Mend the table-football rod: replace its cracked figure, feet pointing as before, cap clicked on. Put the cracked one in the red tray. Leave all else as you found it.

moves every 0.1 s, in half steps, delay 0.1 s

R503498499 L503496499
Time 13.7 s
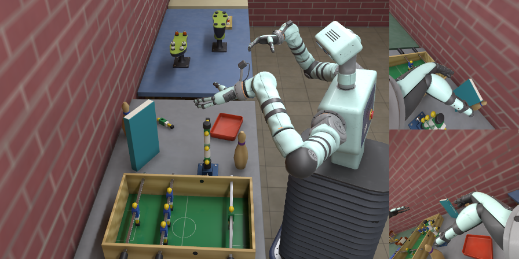C537 R568702658471519406404496529081t513490603i518589604m503590605e643756707 L506688550437527573567471569081t513510603i518411604m503411605e573701473

R504492500e509488504 L504490500
R505478498e526460514 L505478498e497488501
R505462498e537436515 L508462497e497476501
R507450499501500503500e536426512 L508450497501500503500e500460500
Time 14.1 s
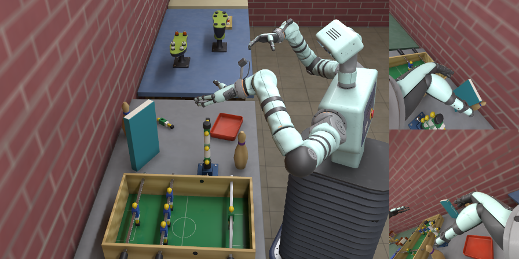C537 R568699658471519406404496529081t513490603i518589604m503590605e646752709 L506685550437527573567471569081t513510603i518411604m503411605e573699473

R507444499e531422510 L505444498e501450503
R503452499e522432504 L504452502e501450503
R499458502e518440499 L501458503e504450502
R499460502e518442499 L500458500e506450501
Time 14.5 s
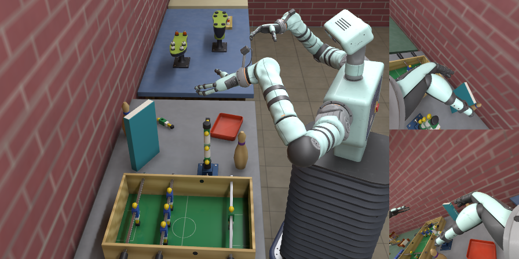C537 R569687658471519406404495529081t513490603i518589604m503590605e653735711 L507674550437526573567471568081t513510603i518411604m503411605e573690473

R502460501e515444500 L500460500e506452501
R502462501e513450500 L502464501e504454500
R502462501e513448500 L503462499e504454500
R500466500499500497500e516446499 L500464500498500499500e504452500
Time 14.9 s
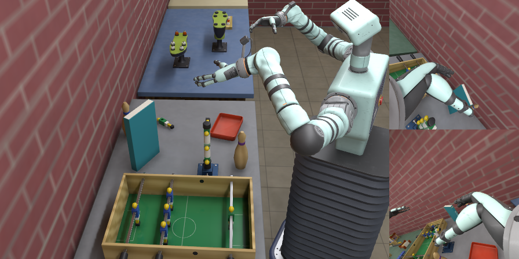C537 R569679658471519406404495529081t513490603i518589604m503590605e656723711 L506665550437526573567471569081t513510603i518411604m503411605e574679473

R500478500e516456499 L500476500e503460499
Re515478500 L500490500
R502498501
L502498501
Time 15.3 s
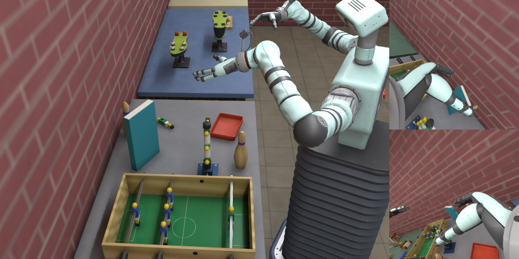C537 R569676658471519406404496529081t513490603i518589604m503590605e660714710 L506662550437527573567472569081t513510603i518411604m503411605e575671472

hold
hold
B500500501
B501499506
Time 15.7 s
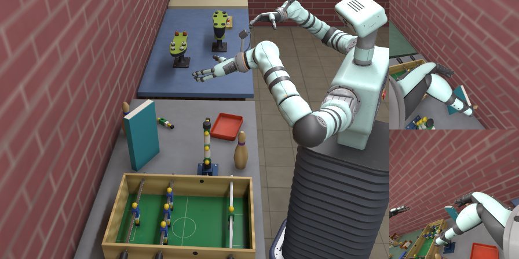C537 R568676658471519406404497528081t513490603i518589604m503590605e659714710 L505662550437527572567471569081t513510603i518411604m503411605e575672472

R503496499 B502498516
B504496528
B505494538
B506493547
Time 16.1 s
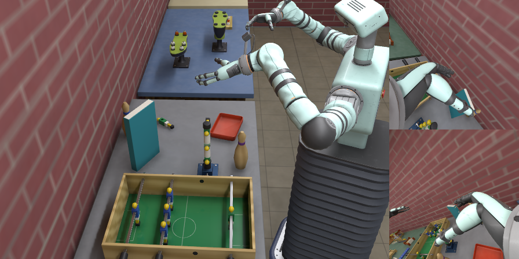C537 R562675653479519404402496521081t513490603i518589604m503590605e648714713 L508662541431527567561471574081t513510603i518411604m503411605e583672469

B508492555
B509491563
B510491568
B510490572
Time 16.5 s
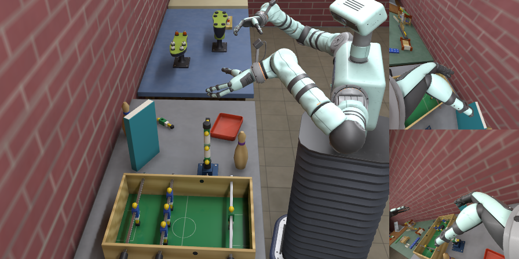C537 R550675643495519402400496505081t513490603i518589604m503590605e629714716 L515662524421527555548472583081t513510603i518411604m503411605e598672465

B511489576
B511489578
B511489577
B511490575
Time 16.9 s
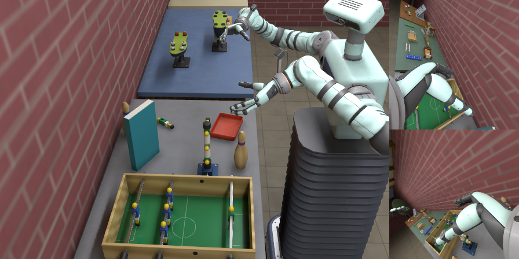C537 R536675625518519403402497481081t513490603i518589604m503590605e597714714 L530662500411527535528471592081t513510603i518411604m503411605e624672463

B510490571
B509491566
B509491560
B508492553
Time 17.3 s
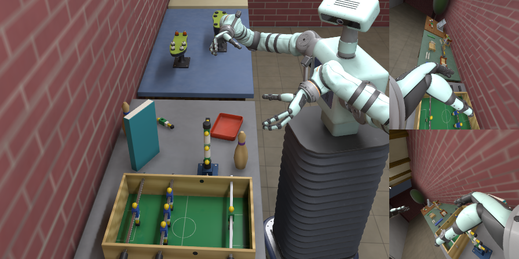C537 R527675605538519409408497461081t513490603i518589604m503590605e567714705 L548662482405527515507472596081t513510603i518411604m503411605e648672466

B506494544
B504496534
B503497524
B502498513
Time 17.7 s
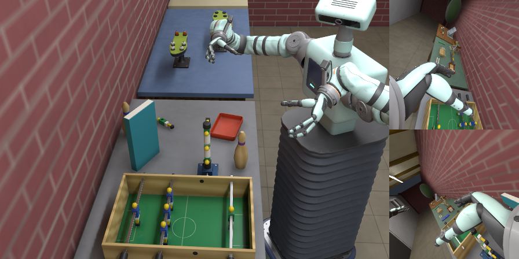C537 R523676593549519415414497450081t513490603i518589604m503590605e549714696 L560662474404527503495472596081t513510603i518411604m503411605e663672471

hold
hold
hold
hold
hold
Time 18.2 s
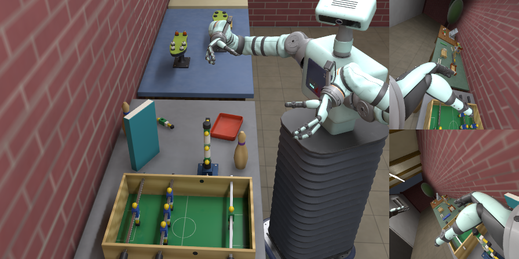C537 R524675592550519416414496448081t513490603i518589604m503590605e546714694 L561662473404527502494471596081t513510603i518411604m503411605e666672472

hold
R504492500497500497500
R508482497492498488500e497500497
R509472495486496478500e496498494
R510462492480494467500e494500493
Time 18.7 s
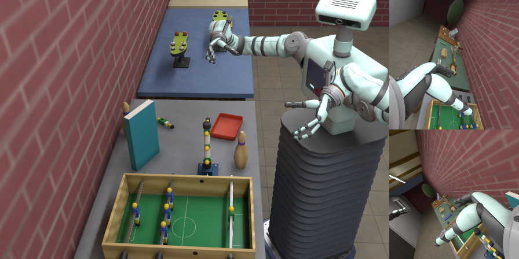C537 R524674591551514415415499448081t513490603i518589604m503590605e546714694 L561662473404527502494471596081t513510603i518411604m503411605e665672472

R513452491474492457500e492500488
R512442492470488446500e492500488
R509432495466486436500e491498485
R503428499464482426500e489500482
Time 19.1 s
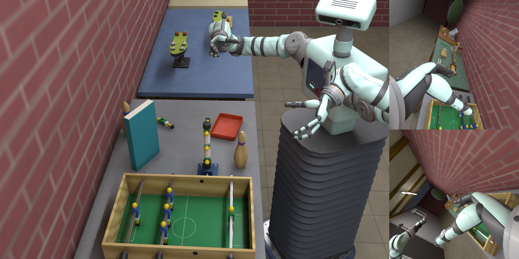C537 R526663589556481419421515441081t513490603i518589604m503590605e545713692 L561662473404527502494472596081t513510603i518411604m503411605e666672472

R495424502460476415500e488498479
R485424504458470404500e487500476
R474428508458464395500e487496476
R463438509456460390500
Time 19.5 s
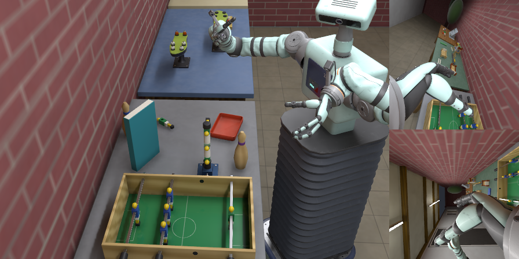C537 R523643590532422447458538418081t513490603i518589604m503590605e541712686 L561662473404527502494472596081t513510603i518411604m503411605e666672472

R451450506457454383500
R442466502455448378500
R436486495453444373500
R436504486452442370500e486490469
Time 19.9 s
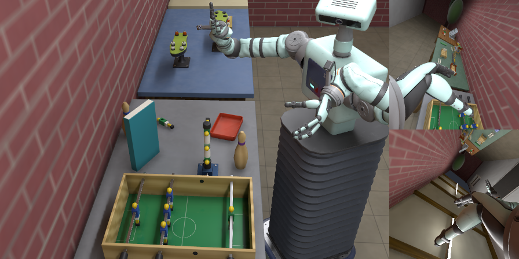C537 R509633592463410478521515403081t513490603i518589604m503590605e538711679 L561662473404527502494471596081t513510603i518411604m503411605e666672472

R439524474453444368500e486480474
R447540467451446367500e487482472
R459554459448452368500e487484470
R474566455450458369500e488482468
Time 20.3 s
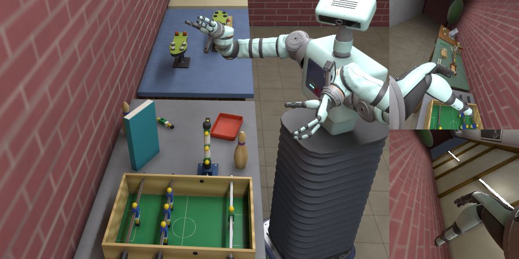C537 R495640586411461475542452423081t513490603i518589604m503590605e535708675 L561662473404527502494471596081t513510603i518411604m503411605e665672472

R489574453451466372500e490484469
R502576457453476377500e491486467
R509580462457486383500e493492472
R510598469467498386500e495496473
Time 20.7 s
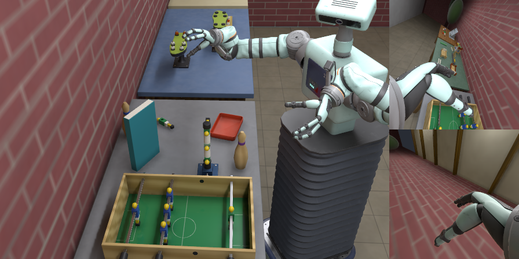C537 R491659575420536451486411457081t513490603i518589604m503590605e533705668 L561662473404527502494471596081t513510603i518411604m503411605e666672472

R512618479484514391500e496498472
R518626489500526405500e496496472
R524620500510530421500e496496472
R529604509515530434500e496496474
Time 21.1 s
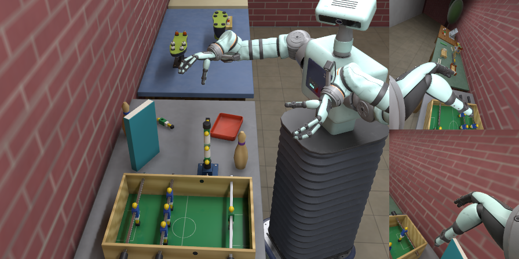C537 R495686569462576447421444476081t513490603i518589604m503590605e532705662 L561662473404527502494471596081t513510603i518411604m503411605e666672472

R530586516518530447500e497496477
R529568518519528458500e498496475
R527554519520524467500e498496479
R522542519518520475500e499496484
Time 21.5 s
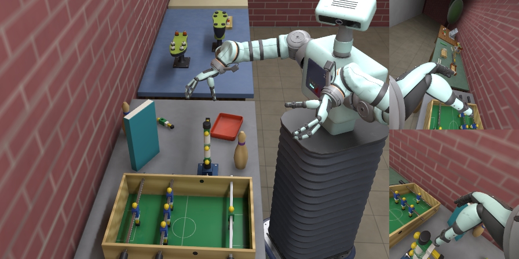C537 R502707572488592462402484492081t513490603i518589604m503590605e531705657 L561662473404527502494471596081t513510603i518411604m503411605e666672472

R517530516515518483500e499498484
R513520515511514490500e500500487
R510514511508508493500e500500491
R506506507504504495500e501498494
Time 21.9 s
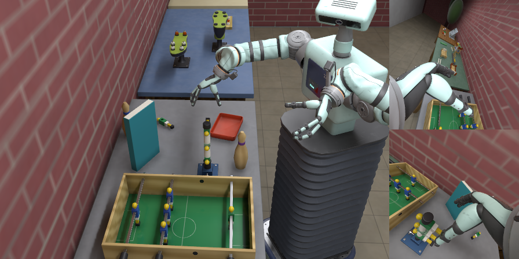C537 R506716575497597474400499505081t513490603i518589604m503590605e531705653 L561662473404527502494471596081t513510603i518411604m503411605e665672472

R503500503503502499500
hold
R503498503
hold
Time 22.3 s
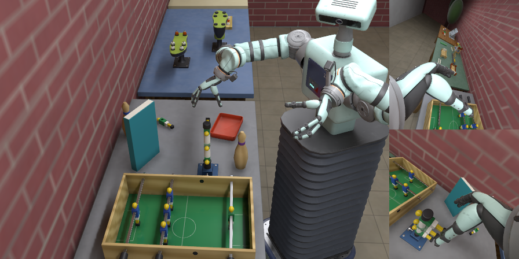C537 R507716575498597476400500507081t513490603i518589604m503590605e531704653 L561662473404527502494471596081t513510603i518411604m503411605e666672472

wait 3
R502494505
hold
R503496503
hold
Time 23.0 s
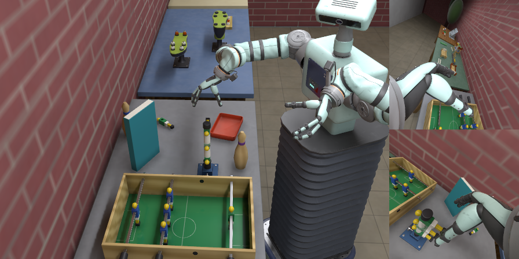C537 R507716576498597476400500507081t513490603i518589604m504590605e531704653 L561662473404527502494471596081t513510603i518411604m503411605e666672472

hold
hold
hold
Ri501500500m501500500
Ri502500500
Rm502500500
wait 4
R502502496504500500500t500503501i500493501m500496500
R502508486509500500500t500509501i500488501m500490500
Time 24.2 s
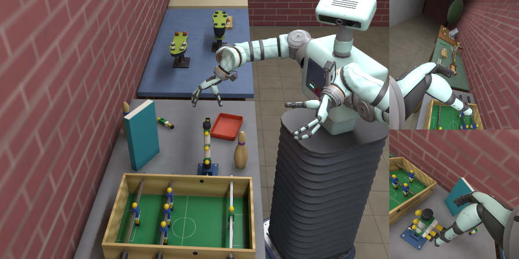C537 R507716576498597477400500507081t513490603i520589604m505590605e531704653 L561662473404527502494471596081t513510603i518411604m503411605e666672472

R500518471516502499500t500511501i500486501m500488500
R498526462522502499500t500512500i500488500m500488500
R501530461522502499500t500511500i500496500m500488500
R502530468516502499500t500505500i500496500m500495500
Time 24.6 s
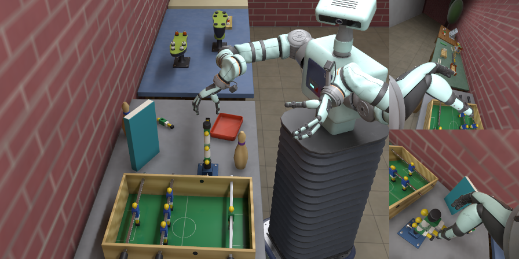C537 R506723568500600492400500508058t513503604i520572605m505575605e532701641 L561662473404527502494471596081t513510603i518411604m503411605e666671472

R501528478509500500500t500506500i500497500m500495500
R501528489t500506500i500497500m500499500e507528481
R500526496t501517499i500493500m500493499
R501520498t500502500i500499500m500499500
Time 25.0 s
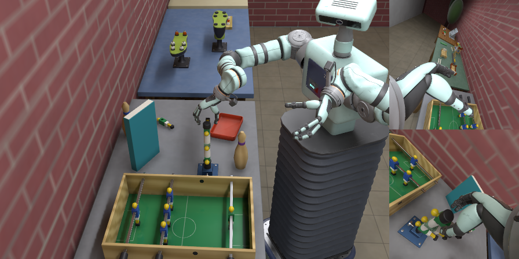C537 R506729564500600497400500508048t513509605i520570606m505571605e533704636 L561662473404527502494471596081t513510603i518411604m503411605e665672472

R502510501t500497500
Rt499493500
hold
hold
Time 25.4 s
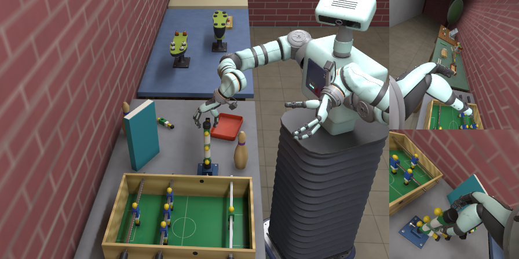C537 R506731563500600497400500508047t513510604i520569606m505570605e533706636 L561662473404527502494471596081t513510603i518411604m503411605e665672472

hold
R501498503
hold
R501500503
Rt500504500i500497500m500497500
R501498503t500506500i500495500m500495500
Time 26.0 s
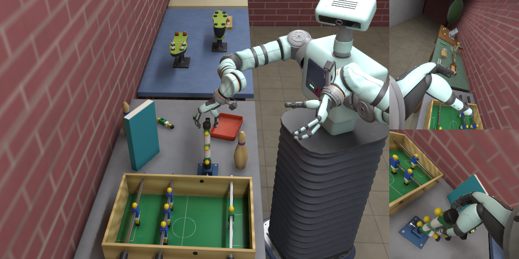C537 R506732563500600497400500508047t512510604i520569606m505570605e533706636 L561662473404527502494471596081t513510603i518411604m503411605e665672472

Rm500495500
Rt500505500i500495500m500495500
Rt500504500i500495500m500495500
Rt500504500i500494500m500495500
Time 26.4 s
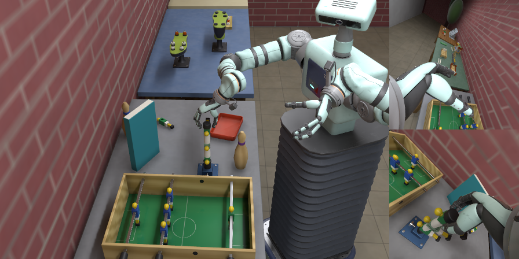C537 R506732563500600497400500508036t513516604i520563606m505564605e533707636 L561662473404527502494471596081t513510603i518411604m503411605e665672472

Rt500504500i500494500m500495500
Rt500504500i500494500m500495500
Rt500504500i500494500m500495500
Rt500504500i500499500m500495500
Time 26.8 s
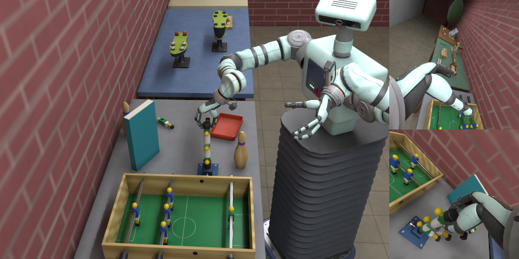C537 R506732563500600497400500508026t513519605i520558606m505558605e533707636 L561662473404527502494471596081t513510603i518411604m503411605e665672472

Rt500501500i500498500m500499500
Rt501514496i499491497m500494497
Rt503526491i498484495m499488495
Rt503526491m499488495
Rt503526491i498484495m499488495
R501496503t504527490i498483495m500487495
Rt505530488i497482494m500486494
Rt504526490i497485495m500489495
hold
Rt505526490
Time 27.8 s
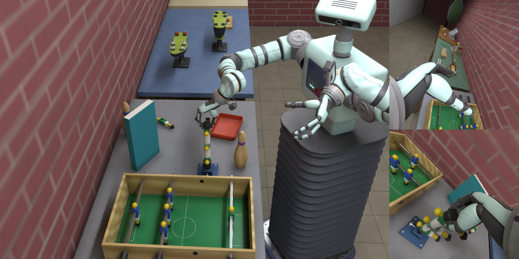C537 R506732563500600497400500508021t511522604i520555606m505555605e533707636 L561662473404527502494471596081t513510603i518411604m503411605e665672472

R503492503
R503488503
R501480503t505529488i498483493m500487494
R503474503t506532486i498481493m500485494
R503478503t506536483i497480492m499484493
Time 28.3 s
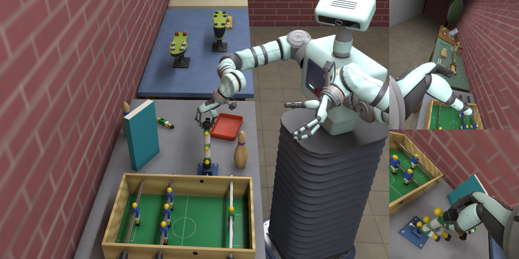C537 R506730563500600496400500508021t512522604i520555606m505555605e533706636 L561662473404527502494471596081t513510603i518411604m503411605e665672472

R501486503t505533486i496481493m499486494
R501492503t504526491i497485495m499490496
hold
Rt502526490
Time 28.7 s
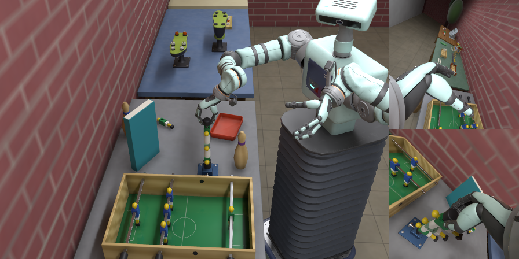C537 R506727563500600496400500508020t514522604i519556606m505554605e533703635 L561662473404527502494471596081t513510603i518411604m503411605e665672472

hold
R503494503t501524491i497486495m500491496
R502482505t501520494i497488496m500493497
R497474507500498500500t501517495i498489497m500494498
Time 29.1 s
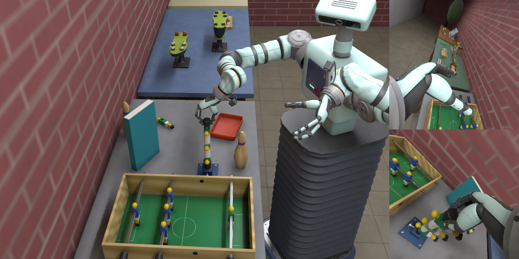C537 R506727563500600497400500508021t513522604i520556606m505554605e533702635 L561662473404527502494471596081t513510603i518411604m503411605e665672472

R485484522500492500500t501515496i499490497m500495498
R473500538500486500500t501514496m501496498
R459522556500480500500t501513497i498491498
R451544568500476500500m500496499
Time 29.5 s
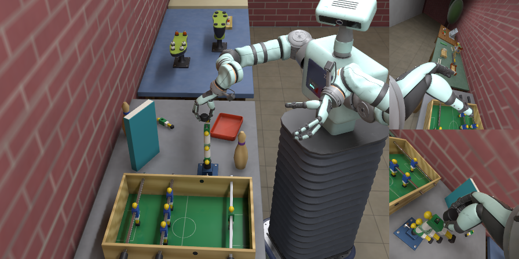C537 R501725569500600497400500500022t513521604i521556606m505555605e532706644 L561662473404527502494471596081t513510603i518411604m503411605e665672472

R457562568500472500500t501513497
R469576563499470502500t501514496i499491497
R483586552499470502500t501515496i499490497m500495498
R496592542500470500500
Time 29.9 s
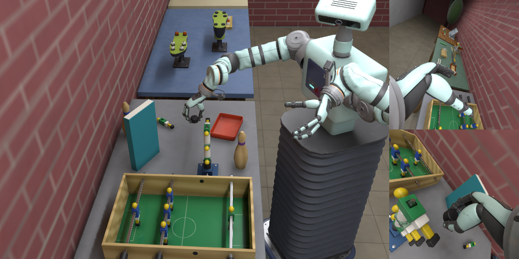C537 R493738582501600497402500482022t513521605i520556606m505555605e534717657 L561662473404527502494472596081t513510603i518411604m503411605e665672472

R506598534500470500500t501513497i499491498
R513598528500472500500t500511498i499492498m500497499
R516600527500472500500
R517598525498472499500
